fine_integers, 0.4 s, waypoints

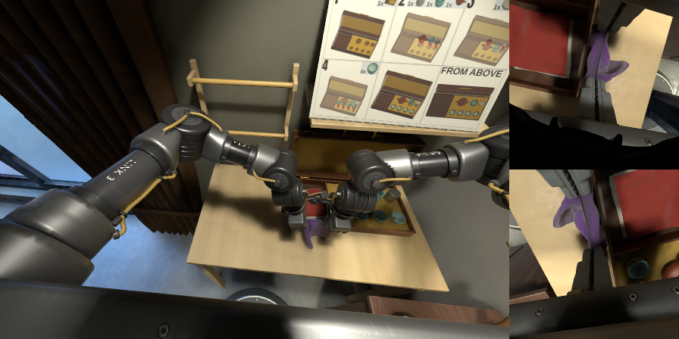R 407 -222 135, 9 2 -100, 100 -2 9, 3. L 410 -138 138, 7 -37 -93, -100 2 -8, 2. Base. Head 5 52. Camera 126 6 758, 62 5 -78, 8 -100 0
40701,-22205,13519,22033,21676,1248,273,40993,-13814,13754,20098,-20795,4750,191,0,0,0,789,8991

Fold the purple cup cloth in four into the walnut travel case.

43527,-22464,12549,22007,21618,1326,521,43820,-13988,12758,20091,-20806,4875,493,-21,-1,-1,654,8873
